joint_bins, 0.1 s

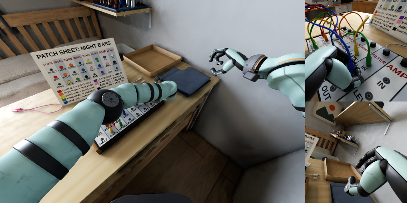R joints 35 70 -1 122 76 -54 62, 545 -240 1097, 44 52 -73, 83 5 55, 13, tips 14 22 91, 14 57 91, 5 37 62. L joints 102 0 -110 39 -143 128 -36, 597 48 854, 54 29 -79, 47 -88 0, 0, tips 15 -35 90, 16 -42 92, 6 -38 53. Torso joints 202. Base. Head -3 38. Camera 172 -6 1320, 67 -4 -74, -5 -100 1

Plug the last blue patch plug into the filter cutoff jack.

128 128 128 128 128 128 128 41 128 128 128 128 128 128 128 128 128 128 128 129 127 130 128 125 0 128 128 128 128 128 128 128 128 128 128 128 128 128 128 128
